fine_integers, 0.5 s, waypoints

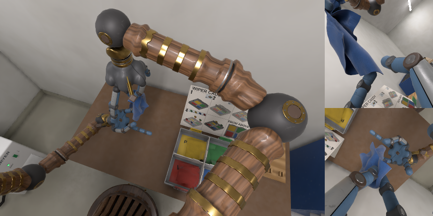R 558 -43 543, 0 0 -100, 17 98 0, 0, tips 0 -11 183, 116 0 177, -2 8 183, -116 0 177. L 548 -25 320, 0 -82 57, -100 0 0, 19, tips 0 19 179, 146 0 157, 0 -19 179, -146 0 157. Base. Camera 257 -259 1090, 45 15 -88, 31 -95 0
55819,-4283,54346,-2733,-31277,5,0,0,-1069,18306,11592,-42,17688,-162,837,18297,-11579,-1,17701,54837,-2518,31995,7456,-7516,14371,1883,0,1902,17898,14597,-4,15740,-7,-1941,17886,-14560,-1,15748,0,0,0

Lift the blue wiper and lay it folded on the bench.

55810,-4294,54356,-2724,-31280,7,0,0,2842,15623,11583,-41,17695,-9,-4160,14353,-11569,-1,17643,54831,-2580,32074,7453,-7508,14373,14,0,928,17909,14630,-4,15709,-7,-931,17915,-14569,-1,15738,-3,-9,0
